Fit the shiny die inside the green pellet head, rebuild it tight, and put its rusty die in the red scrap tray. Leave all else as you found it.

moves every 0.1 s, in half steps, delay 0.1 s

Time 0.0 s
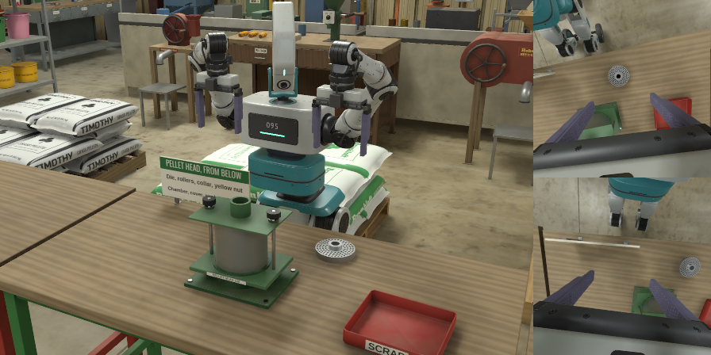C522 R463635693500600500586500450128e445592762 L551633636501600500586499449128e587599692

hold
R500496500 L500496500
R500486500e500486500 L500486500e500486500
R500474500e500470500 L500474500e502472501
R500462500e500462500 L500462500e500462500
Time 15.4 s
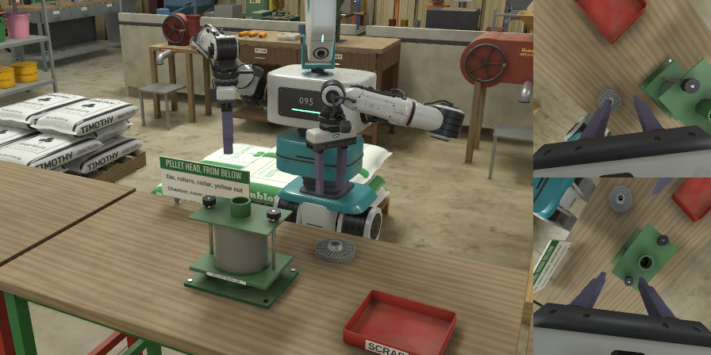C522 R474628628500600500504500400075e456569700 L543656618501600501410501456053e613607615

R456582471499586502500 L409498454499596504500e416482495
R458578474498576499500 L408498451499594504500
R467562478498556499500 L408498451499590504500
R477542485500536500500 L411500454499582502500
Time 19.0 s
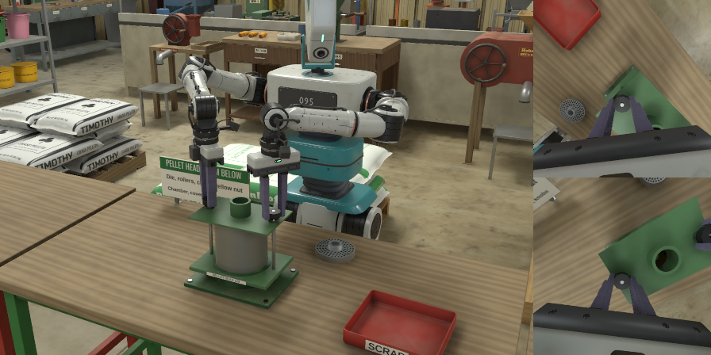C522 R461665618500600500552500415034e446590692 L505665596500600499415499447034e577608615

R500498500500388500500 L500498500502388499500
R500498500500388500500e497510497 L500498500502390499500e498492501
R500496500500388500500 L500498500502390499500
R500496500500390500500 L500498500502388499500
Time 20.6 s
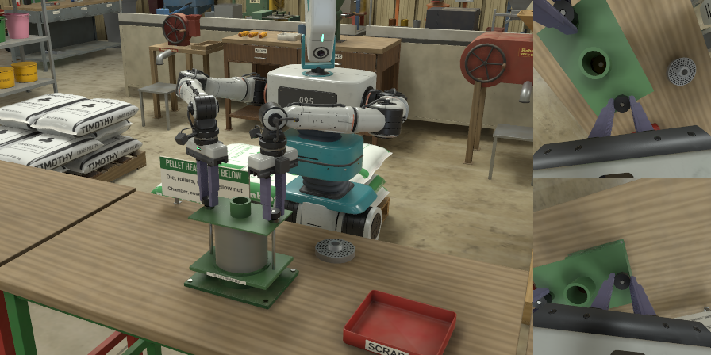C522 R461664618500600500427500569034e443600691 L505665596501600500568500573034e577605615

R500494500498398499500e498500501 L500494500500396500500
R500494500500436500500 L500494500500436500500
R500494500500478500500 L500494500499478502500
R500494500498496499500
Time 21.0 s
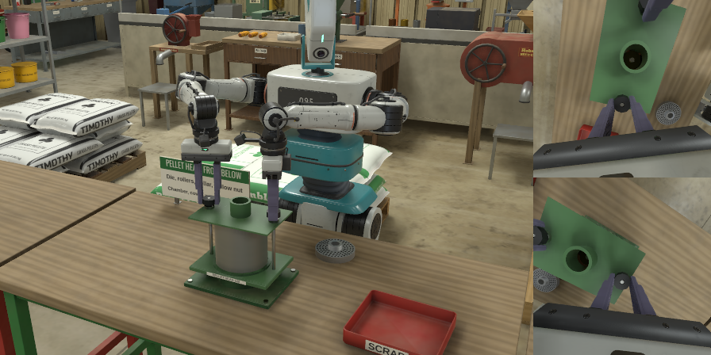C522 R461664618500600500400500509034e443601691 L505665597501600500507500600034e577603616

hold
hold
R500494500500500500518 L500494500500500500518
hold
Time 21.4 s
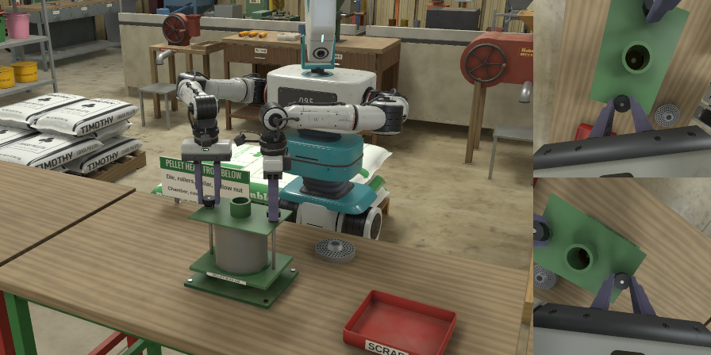C522 R461664618500600500400500505034e443601691 L505665597500600500503500600034e577603616

hold
hold
hold
hold
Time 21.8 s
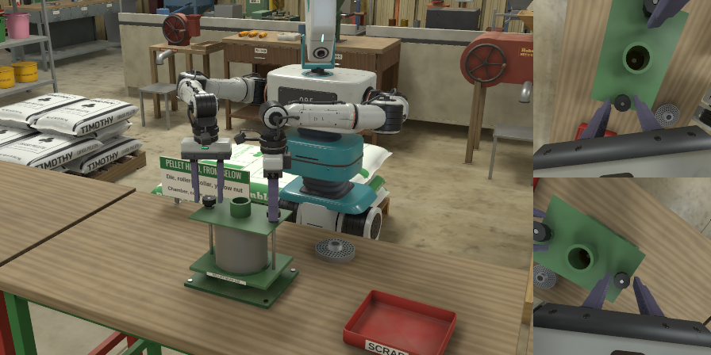C522 R460663618500600500400500505052e443600691 L505663596500600500503500600052e577603616

R500504500500508500500 L500504500500508500500
R500502500500548500500 L500504500500548500500
R500502500500590500500 L502502501500590500500
R502502501500608500500e501492502 L502500501500608500500e502504499
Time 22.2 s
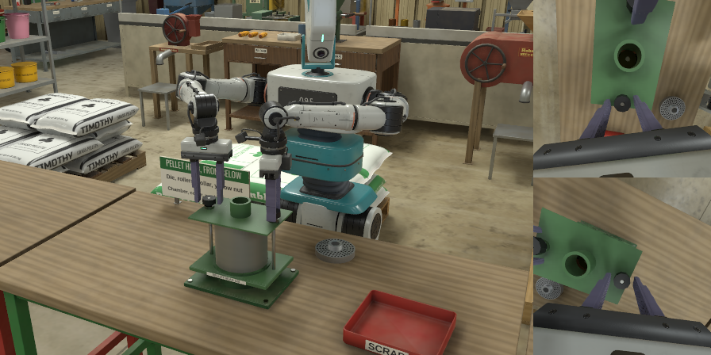C522 R460664618500600500404500530052e443600691 L505664596500600500528500596052e577604616

R500500500500612500500 L500500500500612500500
R500498500500612500500e503486503 L500500500500612500500
R500500500500612500500 L500502500502612501500
R502500501500612500500 L500500500502612501500e500502500
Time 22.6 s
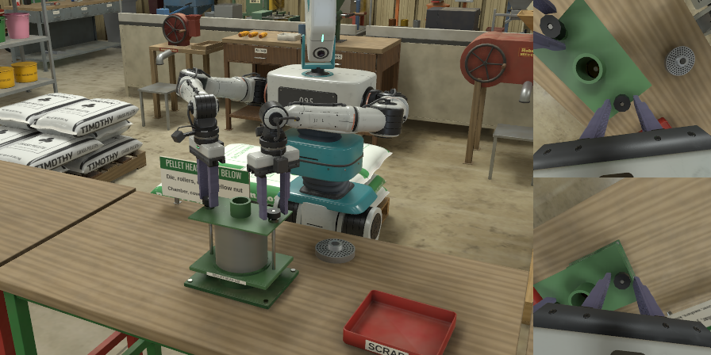C522 R460664618500600500459500591052e443598691 L505664596500600500591500542052e577605615

R500500500500612500500 L500500500500612500500
R500500500500612500500 L500500500499612502500
R500500500500612500500e504488501 L500502500499612502500e500502500
R500500500500612500500 L500500500500612500500
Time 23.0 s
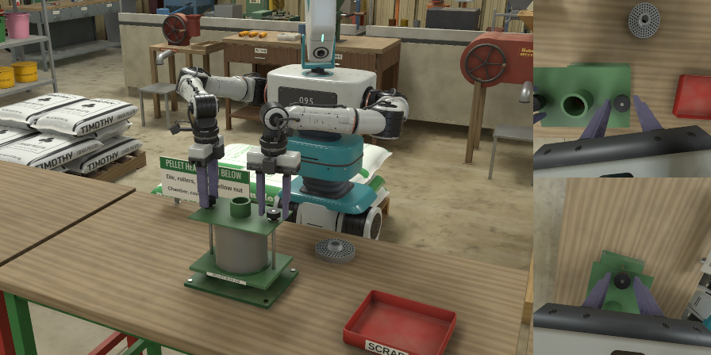C522 R460664618500600500542500591052e443597691 L505664596500600500591500459052e577606615

R502500501500612500500 L500498500498612499500
R500500500500612500500e506488502 L500500500499612502500
R500500500500612500500 L500502500500612500500
R500500500500612500500e506486502 L500502500500612500500e500498500
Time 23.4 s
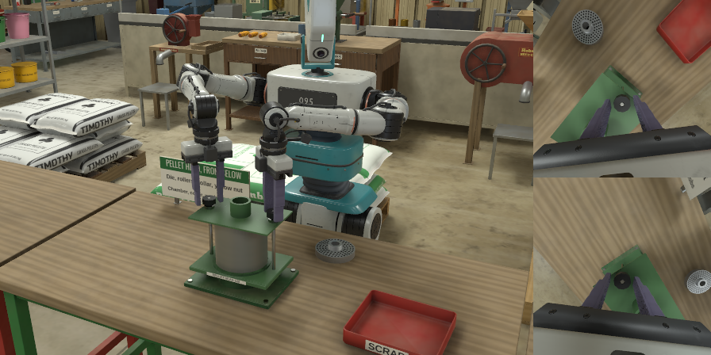C522 R460664618500600500596500527052e444595692 L505664596500600500529500404052e577607615

R500500500500612500500 L500500500500612500500
R500500500500612500500e508486500 L500498500499612502500
R500502500501612498500 L500502500499612502500
R500500500500612500500 L501502498499612502500
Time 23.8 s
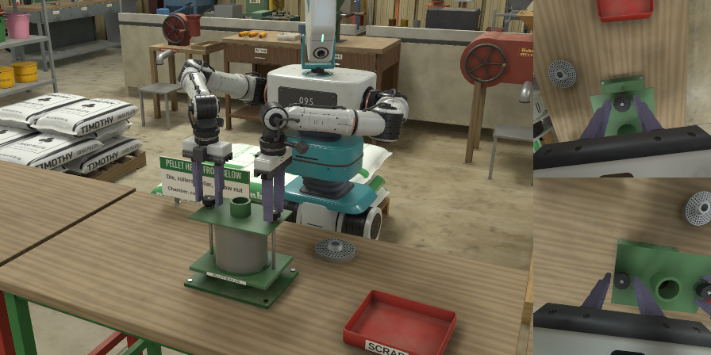C522 R461664618500600500584500445052e446592692 L505664597500600500446500416052e577608615

R500500500500612500500e508484502 L500500500500612500500e500498500
R500500500500612500500 L500500500498612499500
R500500500500604500460 L500498500499604502460
R500500500500564500460 L499500502499564502460
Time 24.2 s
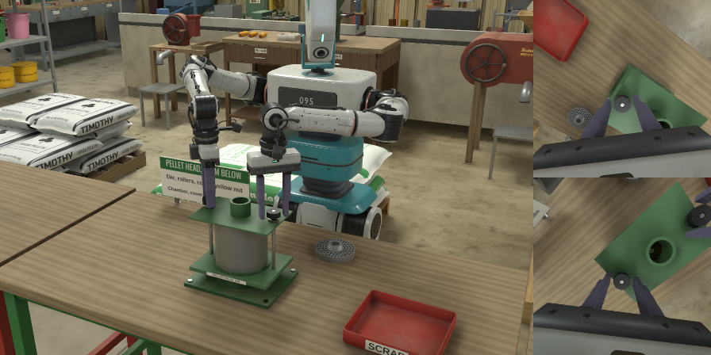C522 R461664618500600500514500401052e448589692 L505664596500600500401500484052e576608615

R500500500498522499460 L500500500500522500460
hold
R498500501500500500500 L500500500500500500460
R500500500500500500464 L500500500500500500490
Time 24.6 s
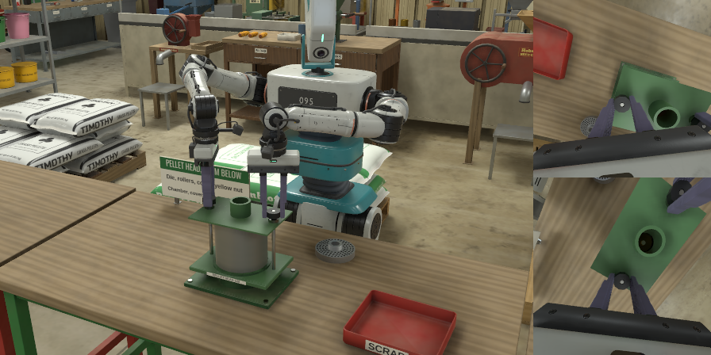C522 R461664618500600500495500400034e447588692 L505664596500600500400500503034e576609615

R500500500500492500500 L500500500500492500490
R500500500500450500500e501502498 L500500500500452500490
R500500500500408500500 L500500500500410500500e500492500
R500498500500388500500 L500500500501392498500
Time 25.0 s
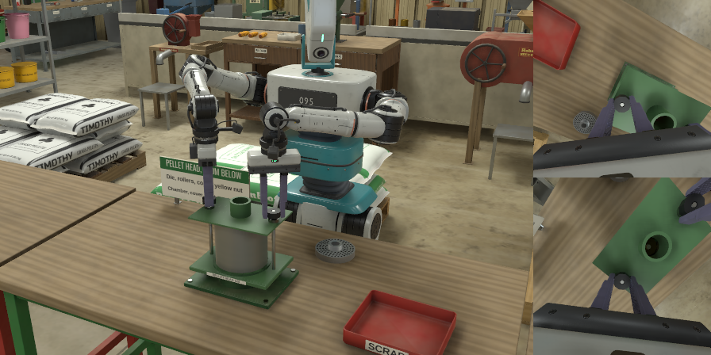C522 R461664618500600500521500402034e447589692 L505664596500600500402500478034e577609615

R500498500500384500500e492514500 L500500500501388498500
R500498500500384500500 L500500500501388498500
R500498500500386500500e496510499 L500498500501388498500
R500498500500386500500 L500498500501388498500e499494502
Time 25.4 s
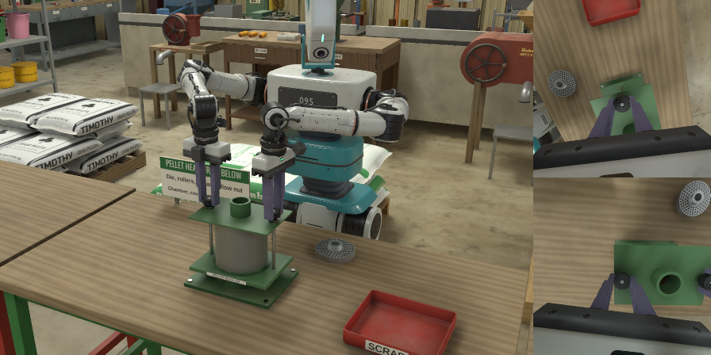C522 R461664618501600500583500444034e445592692 L505664596499600500443499418034e577608615

R500498500499384502500 L500498500502386499500
R500498500499384502500 L500498500502386499500
R500498500500384500500e496508499 L500498500502388499500e495492505
R500498500500384500500 L500498500502388499500
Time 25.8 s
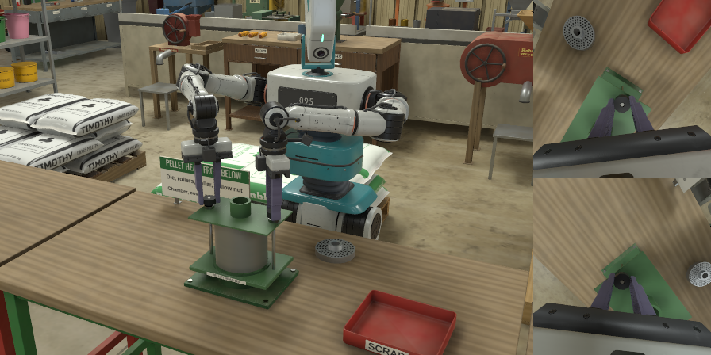C522 R461664618501600500592499538034e444595692 L505664596500600499535499406034e577608615

R500498500500384500500 L500498500502388499500
R500496500500384500500e495508503 L500498500502388499500e499494504
R500496500500386500500 L500498500502388501500
R500496500500386500500e498506501 L500496500502388501500
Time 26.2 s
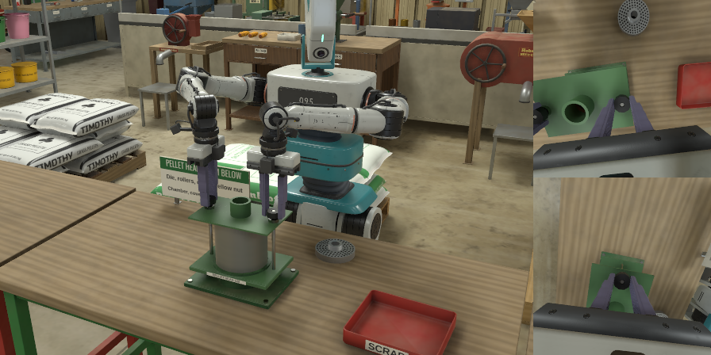C522 R460664618500600500529500596034e444597691 L505664596500600499594499465034e577606615

R500496500498384499500 L500496500502388501500
R500496500500384500500e498504501 L500496500502386501500e499492502
R500496500500384500500 L500496500502386501500
R500496500500384500500 L500496500502388501500
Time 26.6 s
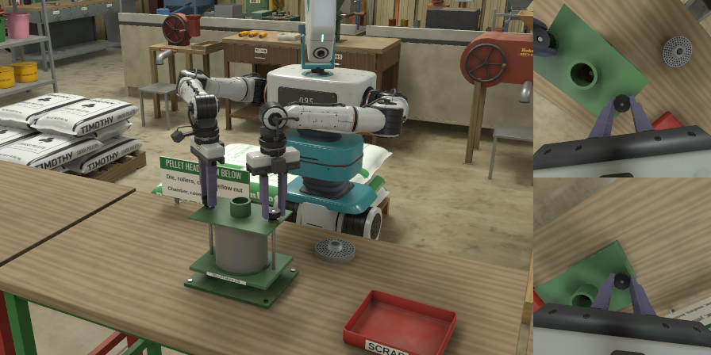C522 R460664618500600500445500583034e443599691 L505664596501600499588500548034e577605615

R500496500500384500500e498504499 L500496500502388501500e501494502
R500496500500386500500 L500496500502388501500
R500496500500394500500 L500496500501396502500
R500496500500434500500 L500496500501434502500
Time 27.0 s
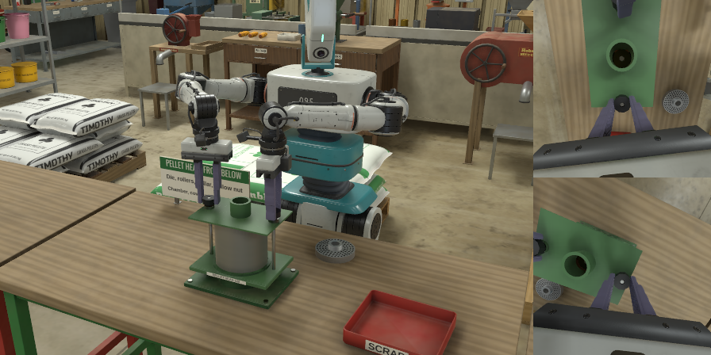C522 R460664618500600500402500521034e443601691 L505664596501600500532500595034e577604616

R500496500500476500500
hold
hold
R500496500500500500518 L500496500499500502518
hold
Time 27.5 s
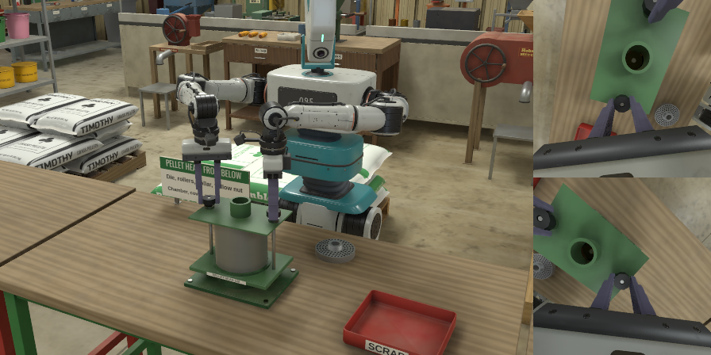C522 R461664618500600500400500491034e442602691 L505664596501600500503500600034e577604615

hold
hold
hold
hold
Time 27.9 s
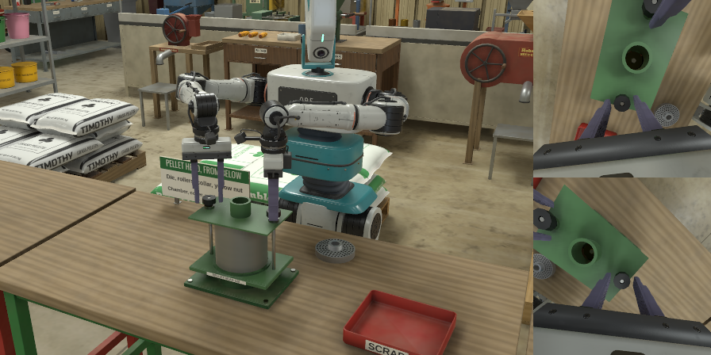C522 R460663618500600500400500491052e442601691 L505663596500600499503501600052e577604615

R500502500500508500500 L500502500502508501500
R500500500500548500500e502490501 L500500500500548500500e498498501
R500500500500590500500 L500500500500590500500
R502500501500608500500 L499500502500608500500
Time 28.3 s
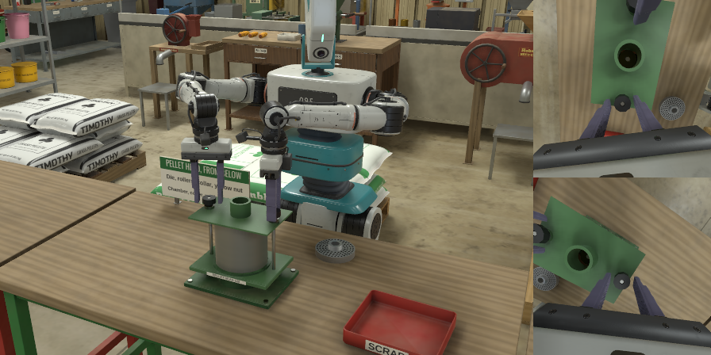C522 R460663618500600500401500517052e443601691 L505664596500600500528500596052e577604615

R500502500500612500500e501492502 L500502500500612500500e500502500
R500500500500612500500 L500500500500612500500
R500498500500612500500e503488503 L500500500500612500500
R500500500500612500500 L500500500500612500500
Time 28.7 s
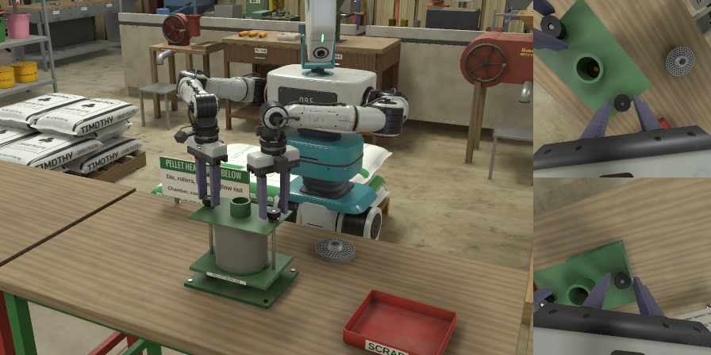C522 R461663618500600500447500585052e443599691 L505664596500600500591500542052e577605615

R500500500500612500500 L502502501500612500500
R500500500500612500500e501490502 L500500500499612502500e502502501
R500500500500612500500 L500500500499612502500
R502500501500612500500e504488501 L500500500500612500500
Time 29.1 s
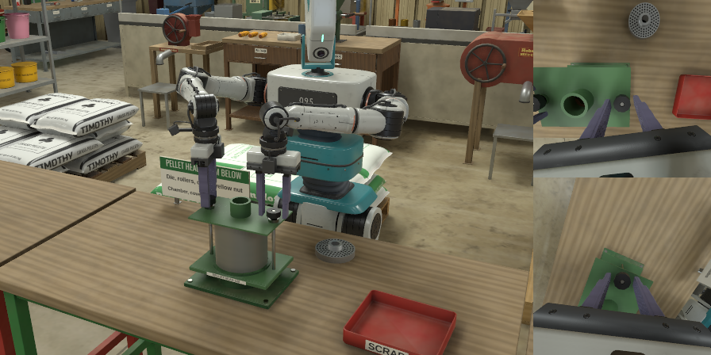C522 R460663618500600500530500595052e444597691 L505664596500600500591500459052e577606615

R500502500500612500500 L500502500500612500500
R500500500500612500500e504488501 L500500500500612500500e499500502
R500500500500612500500 L502500501500612500500
R500500500500612500500e506488500 L500500500499612502500
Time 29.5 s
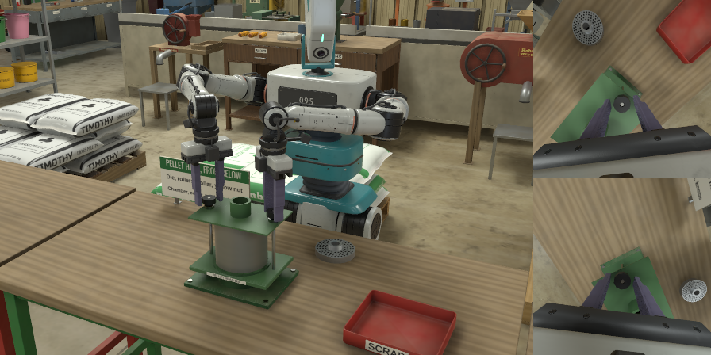C522 R460664618500600500592500540052e444595692 L505664596500600500529500404052e577607615

R500500500500612500500 L500502500499612502500
R500500500500612500500 L501500498498612501500e498498499
R500500500500612500500e506488502 L500500500498612499500
R500500500500612500500 L500500500500612500500
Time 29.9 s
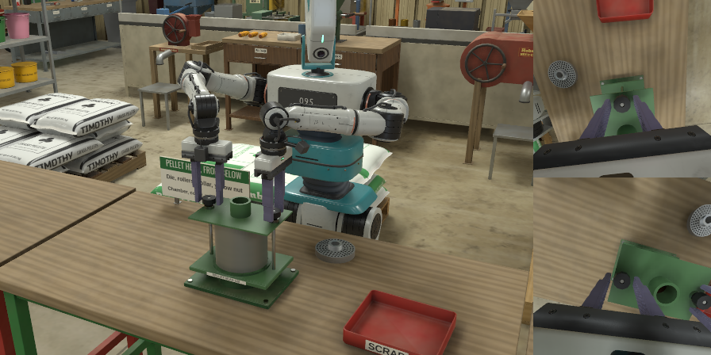C522 R461664618500600500590500457052e446593692 L505664596500600500447500415052e577608615

R500500500500612500500e508484500 L500500500500612500500
R500502500498612499500 L500502500499612502500
R500500500498604499460 L500500500499604502460
R500498500500564500460 L500500500500564500460
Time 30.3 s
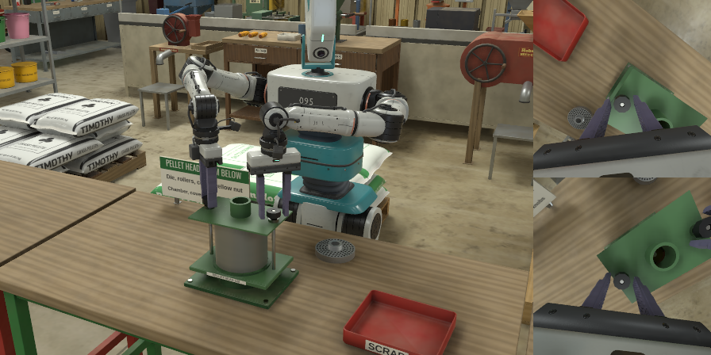C522 R460664618500600500527500404052e447590692 L505664596500600500401500484052e577608615

R500500500500522500460 L500500500500522500460
hold
R500500500500500500465 L500500500500500500500
L498500499500500500462
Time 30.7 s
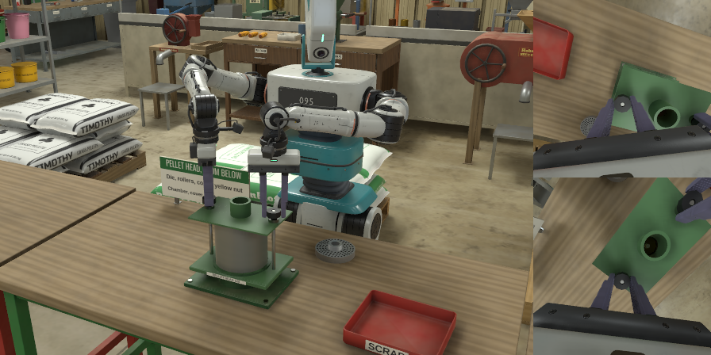C522 R461664618500600500508500400034e447589692 L505664597500600500400500503034e577609615

R500500500500492500500e502496501 L500500500500492500500
R500500500500452500500 L500500500501452498500
R500500500500410500500e494508500 L500500500501410498500e499492502
R500500500500392500500 L500500500501392498500
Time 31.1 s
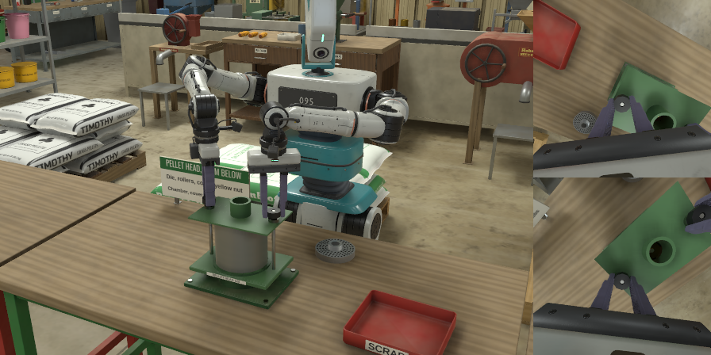C522 R461664618500600500533500406034e447589692 L505664597500600500402500478034e576609615

R500500500500388500500 L500500500501388498500
R500500500500386500500e496512499 L500500500501388498500e498494499
R501500498500388500500 L500498500502388499500
R501498498500388500500 L500498500502388499500
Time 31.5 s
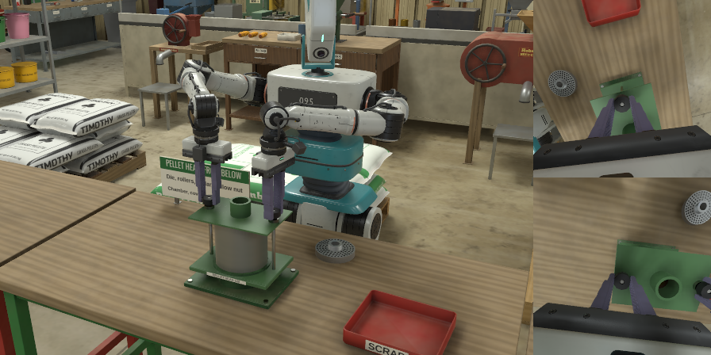C522 R461664619500600500593500463034e445592692 L505664597500600499452499412034e577608615

R501498498500388500500e496508499 L500498500502388499500
R501498498500388500500 L500498500502388499500
R501498498500386500500 L500498500502388499500e499494502
R501498498500386500500 L500498500502388499500
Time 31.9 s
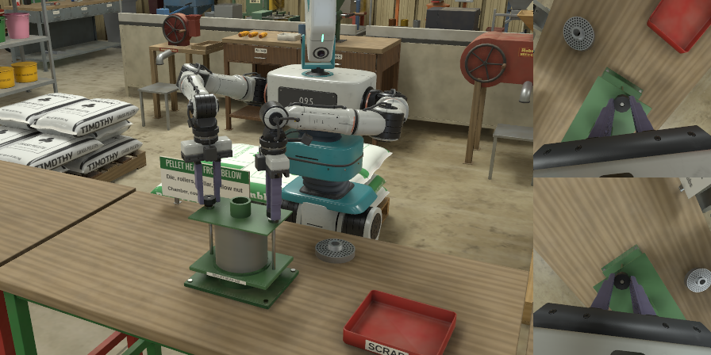C522 R460664619500600500589500546034e444595692 L505664596500600499534499406034e577607615

R501498498500388500500e499508498 L500498500502386499500e501492504
R501498498500388500500 L500498500502386501500
R501498498500388500500e500506500 L500498500502388501500
R500498500500388500500 L500496500502388501500
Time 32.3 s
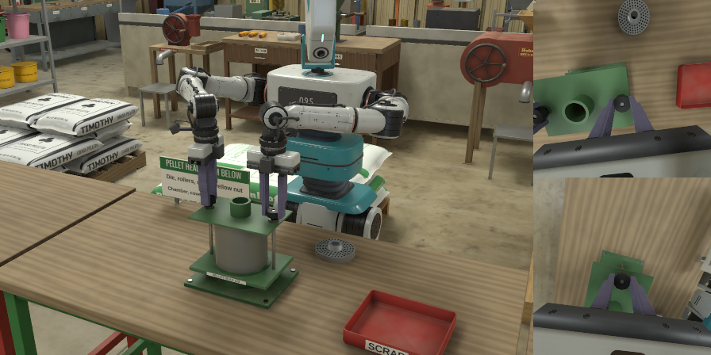C522 R460664618500600500523500597034e443597692 L505664596500600499594499465034e577606615

R500498500500388500500 L500496500502388501500e504494501
R500496500500388500500 L500496500502388501500
R500496500500388500500e501504498 L500496500502388501500
R500496500500386500500 L500496500502388501500e501490502
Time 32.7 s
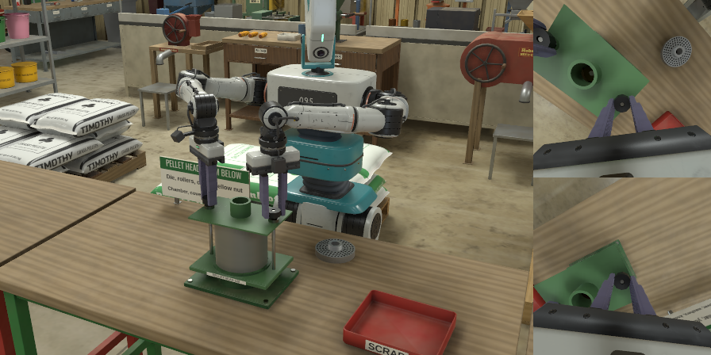C522 R460664618500600500451500587034e443599691 L505664596501600499593500538034e577605615

R500496500500386500500 L500496500502388501500
R500496500500388500500 L500496500502388501500
R500496500500396500500e497504503 L500496500499396502500
R500496500500436500500 L500496500499434502500
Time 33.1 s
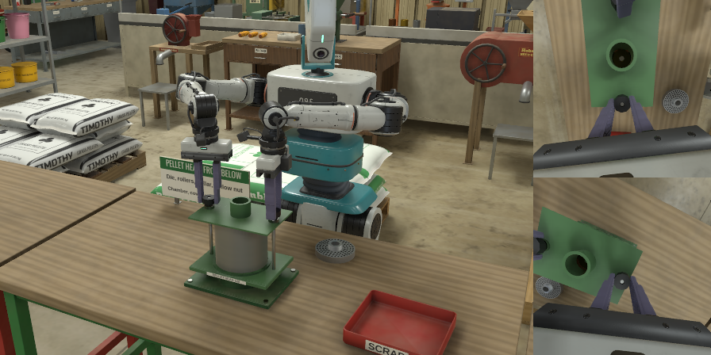C522 R461664618500600500400500510034e443601691 L505664596501600500523500597034e577604616

R500496500500478500500
hold
hold
R500496500500500500518 L500496500500500500518
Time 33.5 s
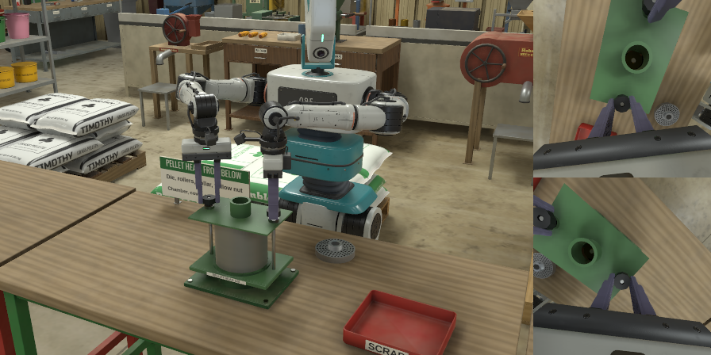C522 R461664618500600500400500491034e443601691 L505664596501600500504500600034e577604616

hold
hold
hold
R502502501500508500500 L500502500502508501500
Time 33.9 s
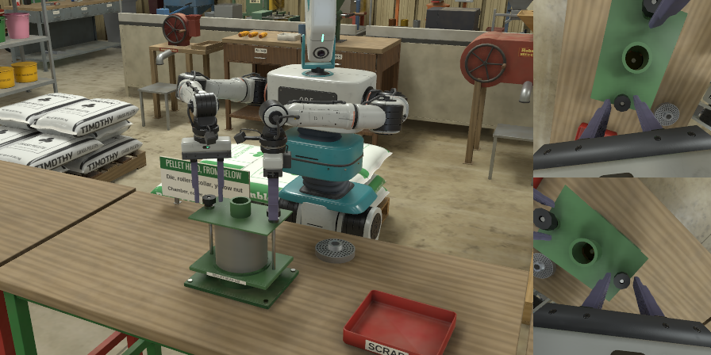C522 R460663618500600500400500491052e443601691 L505663596500600500504500600052e577603616

R500502500500548500500 L500502500502548501500
R499502502500590500500e499494504 L500502500500590500500
R499502502500608500500 L500502500499608502500
R500500500500612500500e502490501 L499500502499612502500e502500501
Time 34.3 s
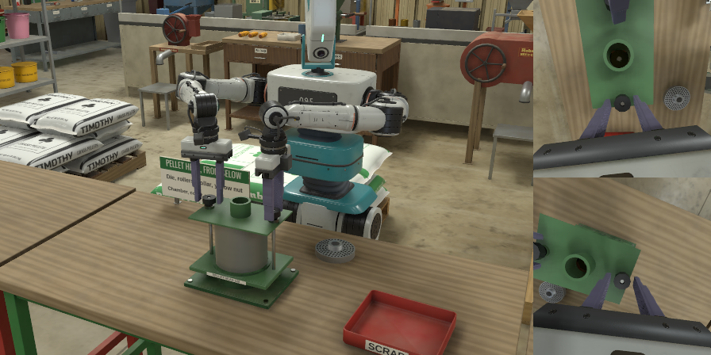C522 R461663618500600500404500526052e443600691 L505663596500600500538500592052e577604615

R500500500500612500500 L502500501500612500500
R502500501500612500500e501492502 L500500500500612500500
R500502500500612500500 L500502500500612500500
R500500500500612500500e504488501 L500500500500612500500
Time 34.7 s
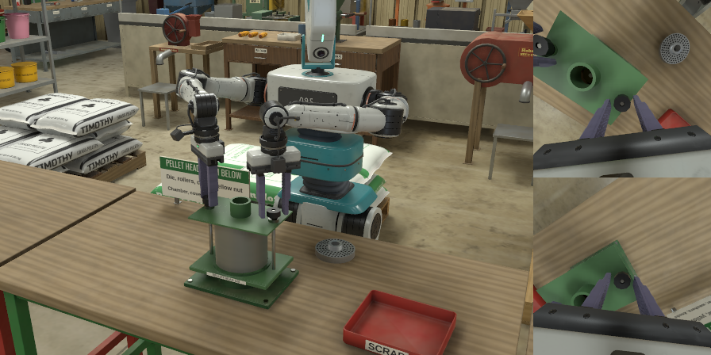C522 R461663618500600500466500594052e443599691 L505663596500600500598500522052e577605615

R500500500500612500500 L500500500499612502500
R500500500500612500500 L500500500499612502500e504502499
R500500500500612500500 L500500500500612500500
R500500500500612500500e504490501 L500500500498612499500
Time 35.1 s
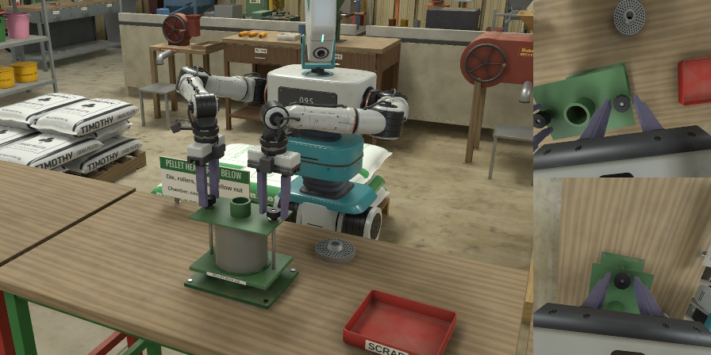C522 R460663618500600500549500587052e443597692 L505664596500600500580500440052e577607615

R500500500500612500500 L500502500499612502500
R502500501500612500500e506486500 L500500500500612500500e502498501
R500500500500612500500 L501500498500612500500
R500500500501612498500e506488502 L500500500500612500500
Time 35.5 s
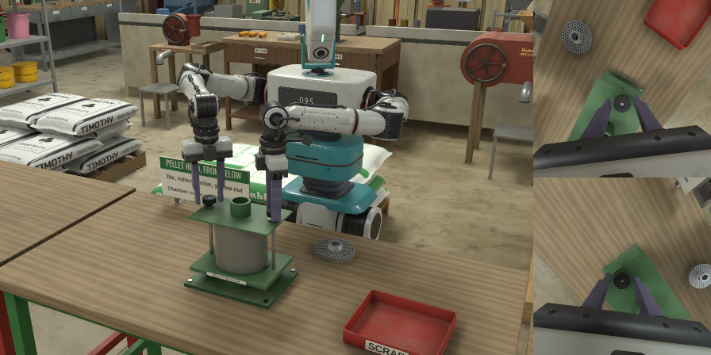C522 R461663618500600500595500530052e444594692 L505664596500600500518500402052e577607615

R500500500500612500500 L500502500500612500500
R500500500500612500500 L500500500499612502500e504502499
R500500500500612500500 L500500500499612502500
R500500500500612500500e508486502 L500500500499612502500
